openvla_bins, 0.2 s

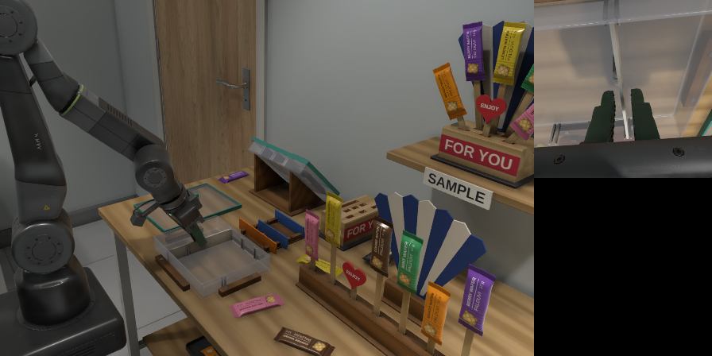R -161 143 1119, 33 72 60, -60 -34 73, 16. Base. Camera 628, 1 -91 -41

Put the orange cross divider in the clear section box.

135 114 125 127 145 143 46 128 128 128
